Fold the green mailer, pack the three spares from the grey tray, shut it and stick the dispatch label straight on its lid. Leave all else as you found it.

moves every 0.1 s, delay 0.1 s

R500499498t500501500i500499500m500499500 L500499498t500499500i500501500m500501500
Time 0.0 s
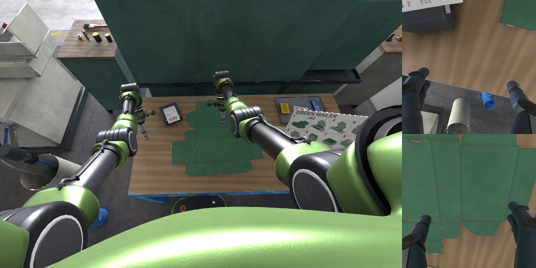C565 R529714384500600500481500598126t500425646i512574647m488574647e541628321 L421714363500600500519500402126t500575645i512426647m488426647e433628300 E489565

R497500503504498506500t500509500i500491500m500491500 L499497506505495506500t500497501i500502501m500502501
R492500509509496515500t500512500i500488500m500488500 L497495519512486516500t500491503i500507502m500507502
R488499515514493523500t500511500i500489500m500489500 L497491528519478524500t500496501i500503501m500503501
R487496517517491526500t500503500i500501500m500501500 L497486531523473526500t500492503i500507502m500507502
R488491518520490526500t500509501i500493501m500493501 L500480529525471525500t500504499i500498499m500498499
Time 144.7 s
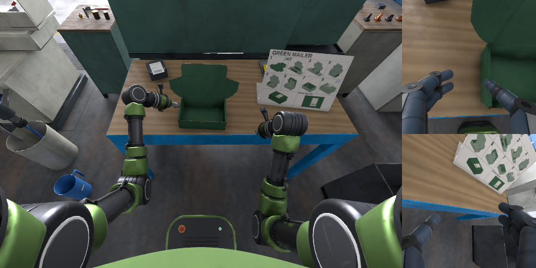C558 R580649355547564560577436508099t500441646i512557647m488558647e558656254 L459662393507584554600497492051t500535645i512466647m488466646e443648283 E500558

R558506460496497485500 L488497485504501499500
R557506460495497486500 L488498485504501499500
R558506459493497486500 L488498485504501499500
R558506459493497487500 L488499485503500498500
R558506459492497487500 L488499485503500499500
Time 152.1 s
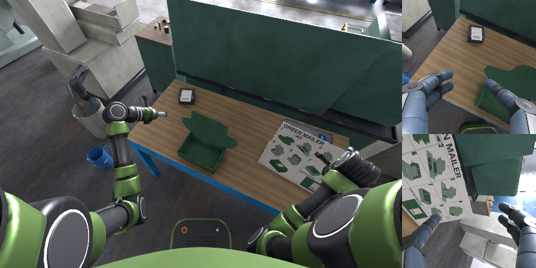C558 R638655316566550556538413532099t500441646i512557647m488558647e550657240 L446660379512576563599493490051t500535645i512466647m488466646e438654269 E500558

B533439556
B532441554
B530443552
B528446549
B526450546
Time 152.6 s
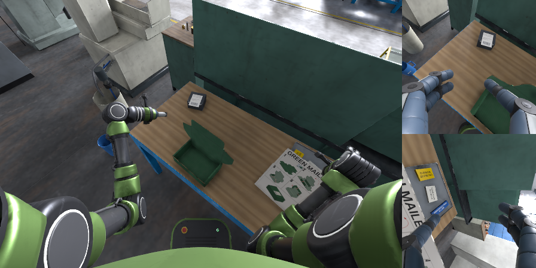C558 R638655316566550556538414533099t500441646i512557647m488558647e550657240 L446660379512576563599493490051t500535645i512466647m488466646e438654268 E500558

B524455542
B521459538
B518464533
B515470528
B512475522
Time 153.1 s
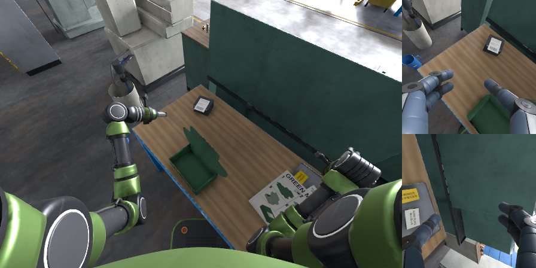C558 R638655316566550556538414533099t500441646i512557647m488558647e551657240 L446660379512577563599493490051t500535645i512466647m488466646e438654268 E500558

B509481517
B506488511
B503494505
hold
hold
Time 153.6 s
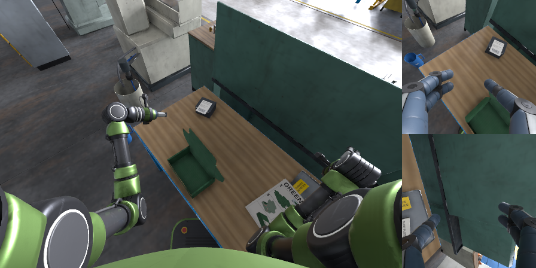C558 R638655315566550556538414532099t500441646i512557647m488558647e552657242 L446660379512577563599493490051t500535645i512466647m488466646e440654268 E500558

hold
hold
hold
R504521499497501504500
R507541498493502509500
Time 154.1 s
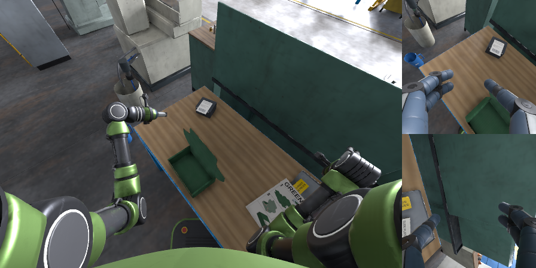C558 R639655316566550556538414533099t500441646i512557647m488558647e553657242 L446660379512576563599493490051t500535645i512466647m488466646e441654268 E500558

R508556497491503512500
R508561497490503513500
R508563497490503513500
R508564497490502514500
R508564497489502514500
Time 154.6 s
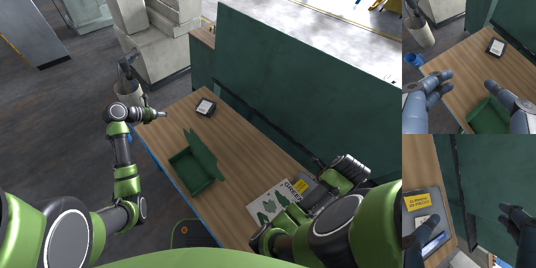C558 R642679315558567546553426541099t500441646i512557647m488558647e556657244 L446660379512576563599493490051t500535645i512466647m488466646e441654268 E500558

R507563497489502515500
R507563496488502516500
R506563496488502517500
R504563497486502518500
R502560497486502519500
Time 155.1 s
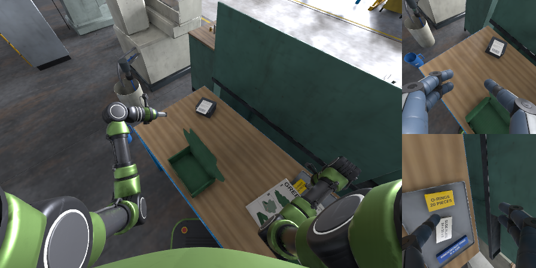C558 R645706314542585532569447550099t500441646i512557647m488558647e564656251 L446660379512576563599493490051t500535645i512466647m488466646e440654268 E500558

R501542498490501514500
R500522498
R499506498498500503500
hold
hold
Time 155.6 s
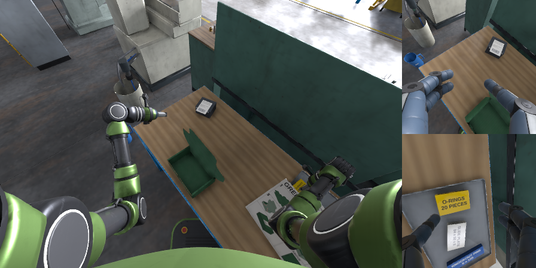C558 R644720313529593521576464554099t500441646i512557647m488558647e573654258 L446660379512576563599493490051t500535645i512466647m488466646e440654268 E500558

hold
hold
R500519500495500507500
R499538499490500514500
R499547499487500518500
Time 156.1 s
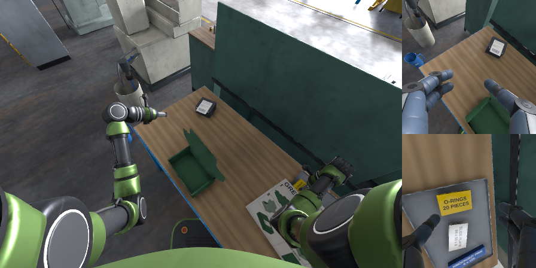C558 R645723313526595518577469555099t500441646i512557647m488558647e575654259 L446660379512576563599493490051t500535645i512466647m488466646e441654268 E500558

R499545499487500518500
R499537499489500515500
R499528499492500512500t500503500i500497500m500496500
R498516498495500508500t500511500i500489500m500489500
R498507498i500489500m500489500
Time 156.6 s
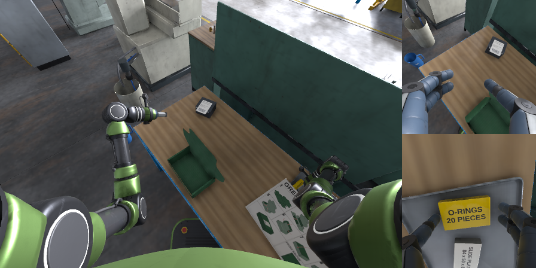C558 R644740313504600503581495558096t500443646i512556647m488556647e593644273 L446660379512576563599493490051t500535645i512466647m488466646e440654268 E500558

Rt500511500i500489500m500489500
Rt500500499i500500499m500499500
Rt500506500i500496500m500496500
Rt500512500i500492500m500491500
Rt500516500i500489501m500489500
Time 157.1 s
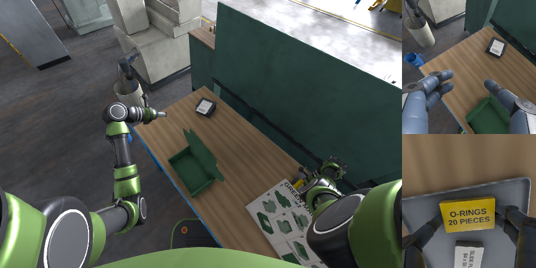C558 R644741313501600501581498558082t500450645i512549646m488549647e598641277 L446660379512576563599493490051t500535645i512466647m488466646e440654268 E500558

R499497499t500517499i500486500m500486500
R499489499503500496500m500485500
R499479498505500492500i500486499m500485499
R497467500508497488500
R494457504511493484500
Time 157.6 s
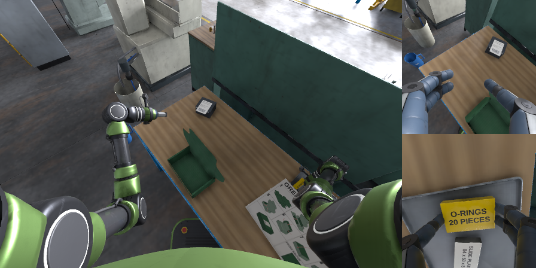C558 R644738312506600504581492558079t500452646i512548647m488548647e593644273 L446660379512577563599493490051t500535645i512466647m488466646e440654268 E500558

R488449511512485481500
R480445520512475478500
R468448527508464478500
R456458532501455480500
R446471532494449484500
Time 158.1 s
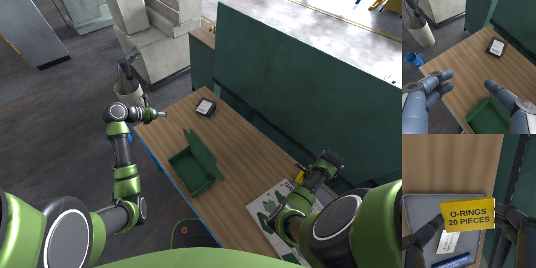C558 R638717320528593525553463576079t500452645i512547647m488547647e572654260 L446660379512576563599493490051t500535645i512466647m488466646e440654268 E500558

R439482531488447488500
R434490526484446490500
R430495520481447492500
R428500510481449494500
R427502501482451495500
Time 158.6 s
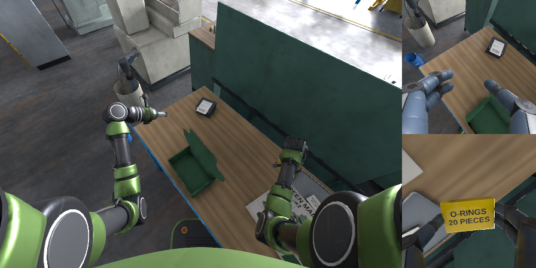C558 R611711332522594527479478595079t500452645i512547647m488547647e561656254 L446660379512576563599493490051t500535645i512466647m488466646e440654268 E500558

R428505490485453497500
R431506480488456499500
R434508471490458500500
R437508464492460502500
R439508459494461503500
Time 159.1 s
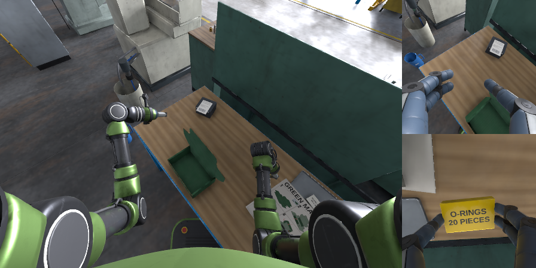C558 R582714326511598518424497565079t500452645i512547647m488547647e556657242 L447660379512576563599493490051t500535645i512466647m488466646e441654268 E500558

R442508456496463505500
R443507454497465505500
R444505452499468506500
R442504454500470506500
R440502458500472505500
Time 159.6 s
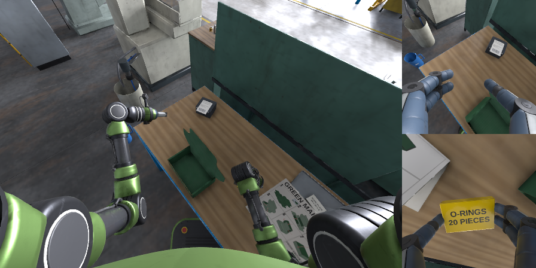C558 R557717308498599515402495520079t500452645i512547647m488547647e562654221 L447660379512576563599493490051t500535645i512466647m488466646e441654268 E500558

R436500465499475504500
R432498472499477503500
R429495482499478502500
R427493491499478500500
R428492503498479498500
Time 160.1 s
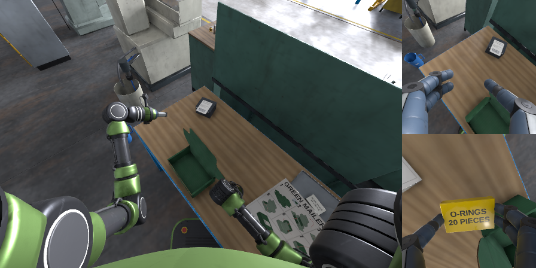C558 R530716296490599512402492484079t500452645i512547647m488547647e577651222 L446660379512576563599493490051t500535645i512466647m488466646e440654269 E500558

R430491517497479497500
R435492532496479495500
R442493544496478494500
R451499553495479493500
R460507559495480493500
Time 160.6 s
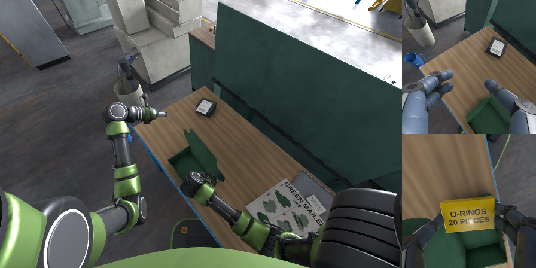C558 R504714306495600505411497454079t500452645i512547647m488547647e563657241 L447660379512576563599493490051t500535645i512466647m488466646e441654268 E500558

R471511551496484495500
R484508532
R494503514
hold
hold
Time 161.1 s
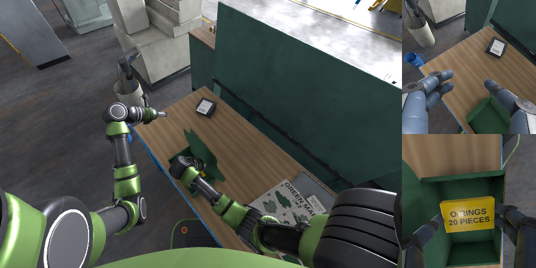C558 R494717321500600500420500440079t500452645i512547647m488547647e546656254 L447661379512576563599493490051t500535645i512466647m488466646e441654268 E500558

hold
hold
hold
R501520503
R501539506
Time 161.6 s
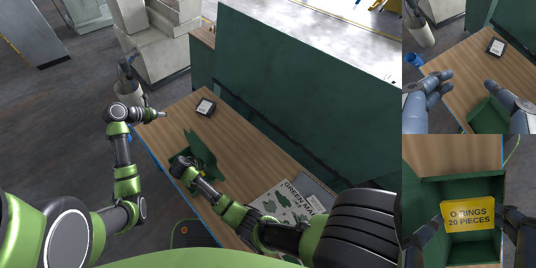C558 R494717321500600500420500440079t500452645i512547647m488547647e546656254 L447660379512576563599493490051t500535645i512466647m488466646e441654268 E500558

R502554506
R501555504500500500500
R501547501
R501535499t500513500i500490500m500490500
R501521499t500504500i500497500m500497500
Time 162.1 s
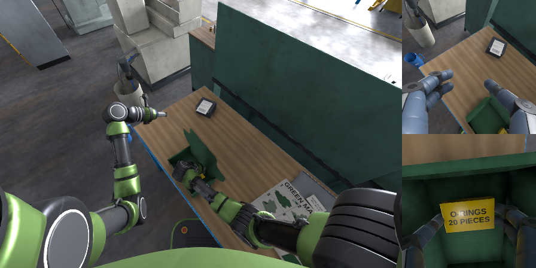C558 R494738323500600500420500440079t500452645i512547647m488547647e542655258 L447660379512576563599493490051t500535645i512466647m488466646e441654268 E500558

Rt500499500i500501500m500501500
Rt500498500i500502500m500502500
Rt500497500i500503500m500503500
Rt500496500i500504500m500504500
Rt500496500i500504500m500504500
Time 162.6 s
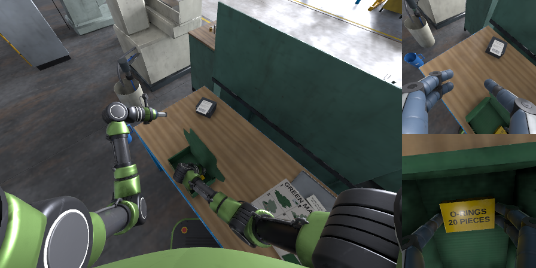C558 R494741323500600500420500440085t500448645i512550647m488550647e541654259 L447660379512576563599493490051t500535645i512466647m488466646e441654268 E500558

hold
R501496499
R501476498
R502455495t500504500i500496500m500496500
R505440484502504503500t500509500i500495500m500495500
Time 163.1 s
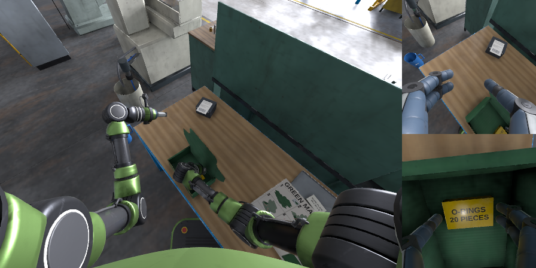C558 R495739323500600500420500440091t500445646i512553647m488553647e542655259 L447660379512576563599493490051t500535645i512466647m488466646e441654268 E500558

R511436471503509506500t500505500i500495500m500495500
R520443455505514509500t500505500i500495500m500495500
R530454446507518511500t500504500i500495500m500495500
R542468441508521511500t500502500i500498500m500498500
R553479443509523510500t500508500i500495500m500495500
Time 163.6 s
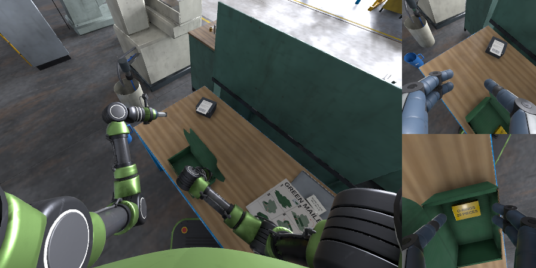C558 R501715309490599508412495453076t500454646i512546647m488546647e557657245 L447660379512576563599493490051t500535645i512466647m488466646e441654268 E500558

R564489455507523508500t500503500i500498500m500498500
R572497470505522506500t500508500i500493500m500493500
R577501487503521502500t500497500i500501500m500500501
R578504500502521499500i500501500m500501500
R576504514500523496500
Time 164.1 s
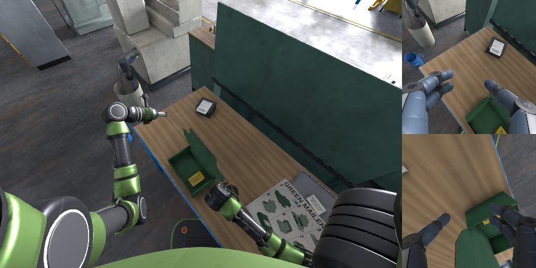C558 R528712296485597520402489482067t500458646i512542647m488542647e580651224 L446660379512576563599493490051t500535645i512466647m488466646e440654269 E500558

R573504524499524495500t500498500
R570502534498527493500
R567502541498528492500
R566500546498530492500
R566500547498532493500
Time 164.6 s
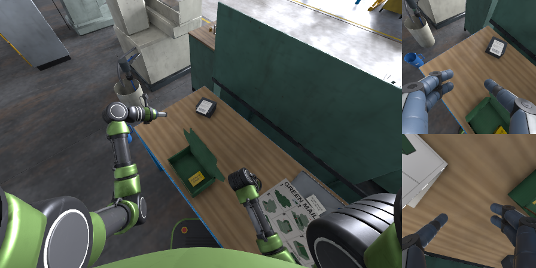C558 R558713308500598521402496519072t500455646i512544647m488544647e567651216 L447660379512576563599493490051t500535645i512466647m488466646e441654269 E500558

R568498545499534493500
R569498543500536494500
R572497537502538495500
R574496531504541497500
R577496520507543498500
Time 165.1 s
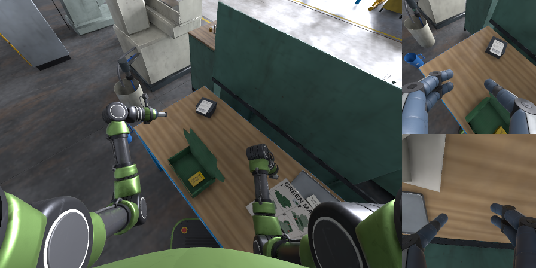C558 R586713326516597516423502564072t500455646i512544647m488544647e556657239 L446660379512576563599493490051t500535645i512466647m488466646e441654268 E500558

R579496509511545500500
R579496494515548501500
R577496481518550501500
R573496468521551501500
R568497457522550501500
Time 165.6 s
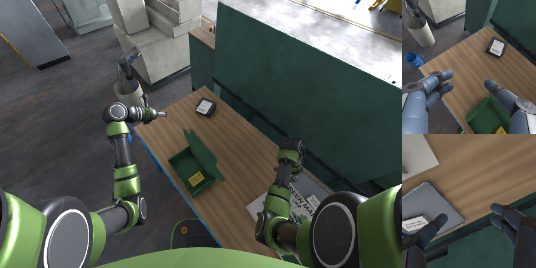C558 R615712327525595519472488595072t500455646i512544647m488544647e561656254 L446660379512576563599493490051t500535645i512466647m488466646e441654268 E500558

R563498450522550502500
R559500446522550503500
R556503443520550505500
R554508441517551508500
R550518443512550513500
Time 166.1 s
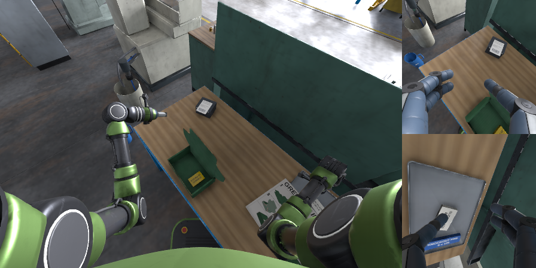C558 R644712306539589525547458577072t500455646i512544647m488544647e564656251 L446660379512576563599493490051t500535645i512466647m488466646e441654268 E500558

R544526447508546517500
R529522462504532514500
R515512479502517508500
hold
R500500497500502501500
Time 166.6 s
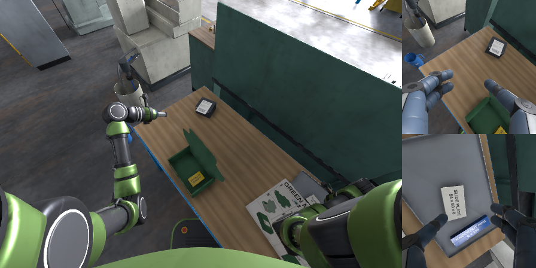C558 R658720290533593515584464540072t500455646i512544647m488544647e575655253 L446660379512576563599493490051t500535645i512466647m488466646e440654268 E500558

R498499499
hold
R499510499498500504500
R500529499495500511500
R500542498492500517500
